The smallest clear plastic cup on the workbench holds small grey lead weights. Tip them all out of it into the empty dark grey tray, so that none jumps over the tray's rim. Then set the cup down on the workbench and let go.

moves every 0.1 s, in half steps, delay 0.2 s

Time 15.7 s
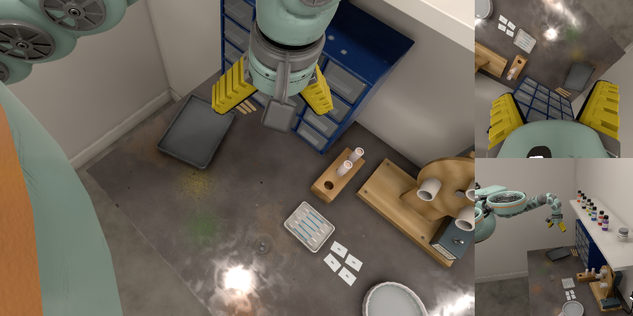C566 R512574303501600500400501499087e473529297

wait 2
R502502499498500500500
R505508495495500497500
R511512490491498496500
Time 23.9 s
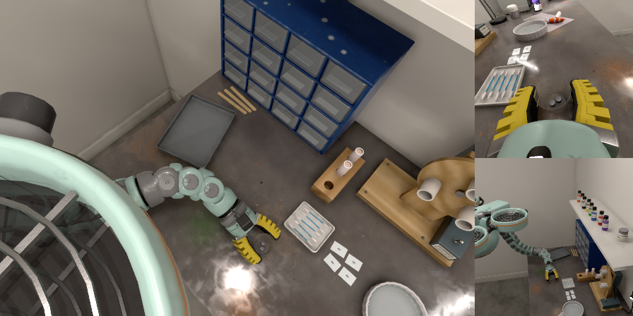C566 R521667271568542440434501425044e446643290

hold
R500498500500500500494
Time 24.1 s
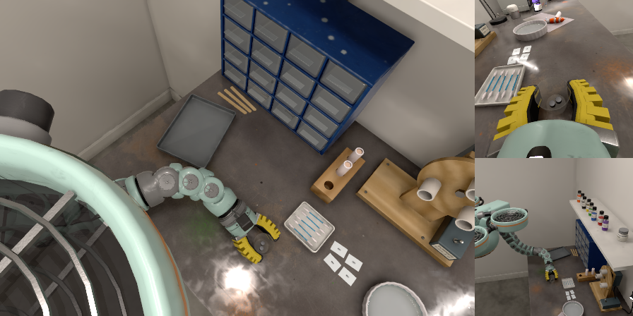C566 R521667271568542440434501425042e446643290

R500490500
R500482502
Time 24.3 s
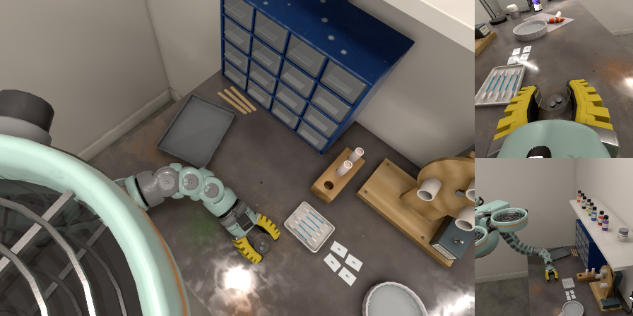C566 R521666271568542440434501425041e446643290

R499470506
R498462510
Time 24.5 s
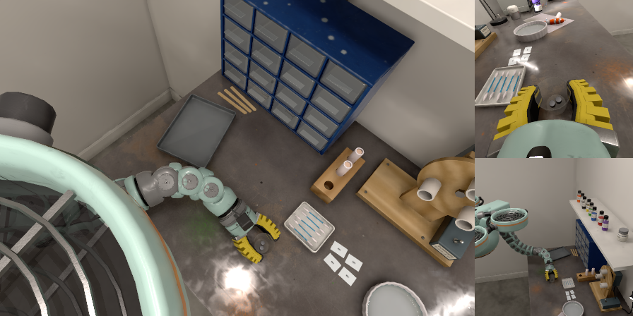C566 R521665271568542440434501425041e445642290

R495462511
R493472511
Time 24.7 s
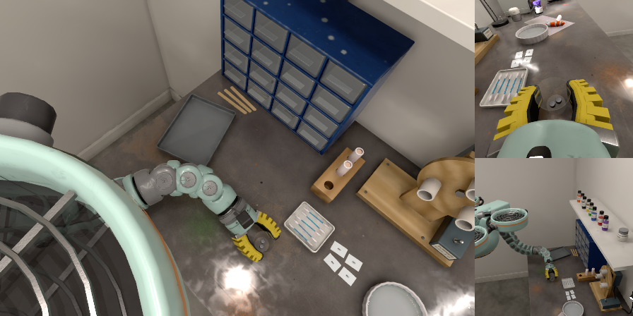C566 R520662272568543441434501425041e445642290

R496484509498500500500
hold
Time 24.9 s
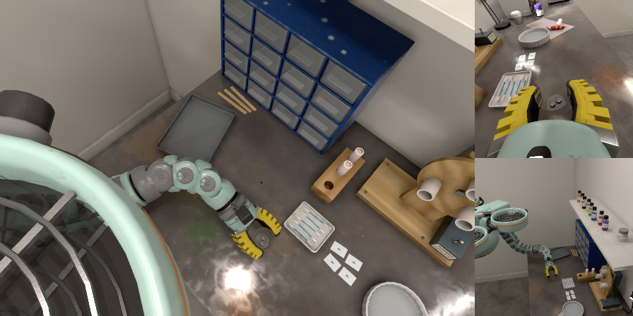C566 R520658273568543440434501425041e445641291

hold
hold
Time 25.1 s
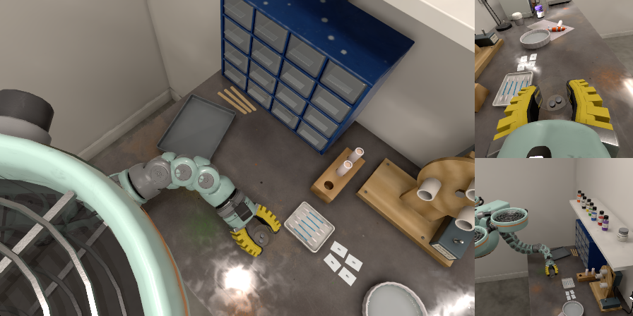C566 R519657274568542440434501425041e445640292

R495494511500496500500
R488488526501490502500
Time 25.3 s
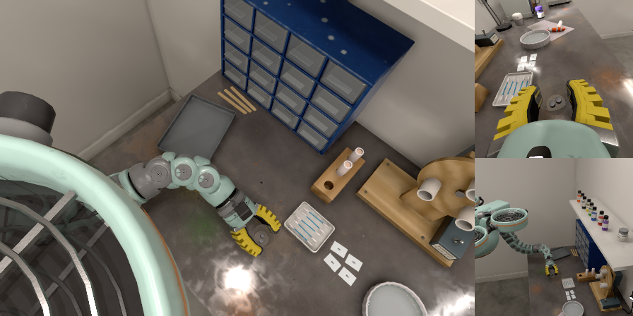C566 R519657274568542440434500425041e445640292

R475484552501482502500
R467484570503474503500
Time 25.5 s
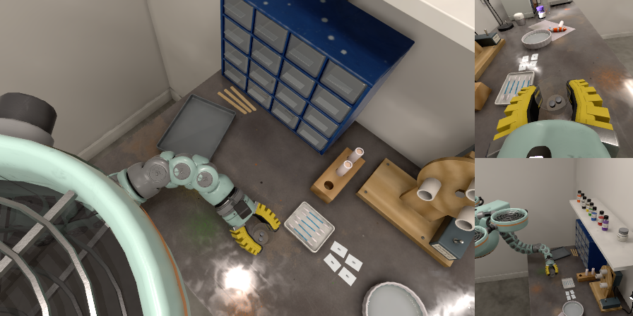C566 R519655276569542442436501424041e444640293

R459486583505472503500e447502531
R459492587508472502500
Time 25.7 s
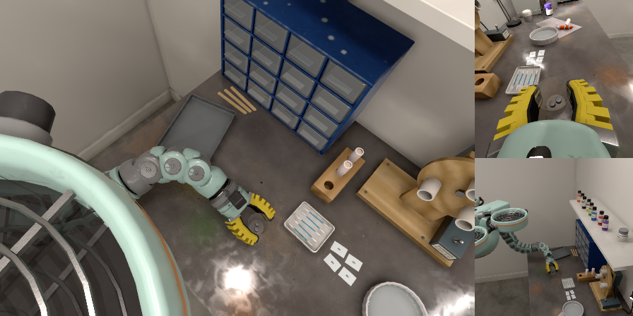C566 R515654282573544448442501419041e441641294

R456498590515474499500
R456500590521478497500
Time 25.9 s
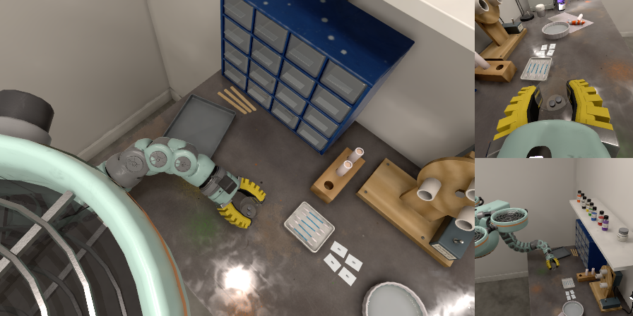C566 R510652293579547460453503412041e432641299

R458500591526482496500
R460500591528484496500
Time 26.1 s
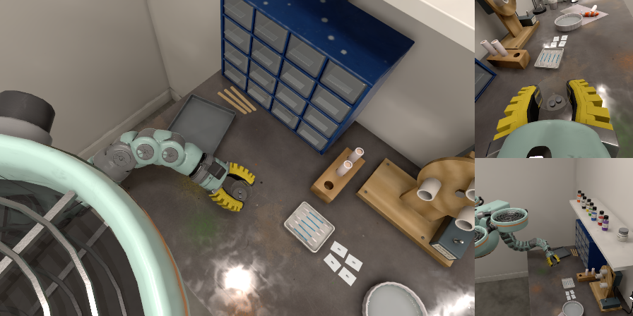C566 R506652300582548468459508409041e429641300

R458500589531484499500e456490529
R459500585533486502500e456488529
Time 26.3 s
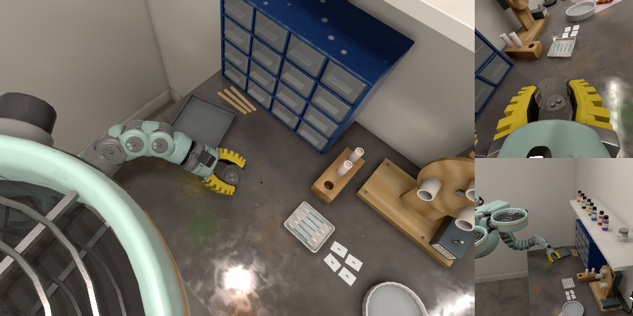C566 R501652310584549478465518408041e424641302

R458502582532488504500e463488526
R459504583532490504500e468490521
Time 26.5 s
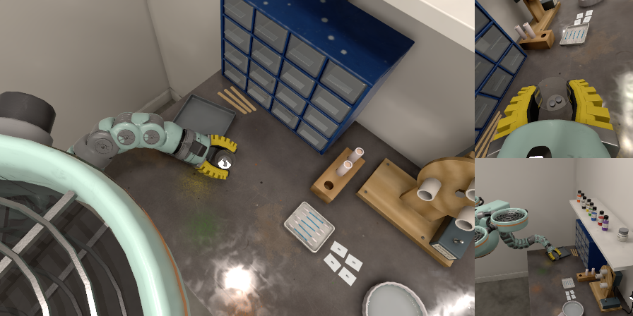C566 R496652322585552491471531409041e417639307

R460510581534490506500e471490520
R460520579533492508500
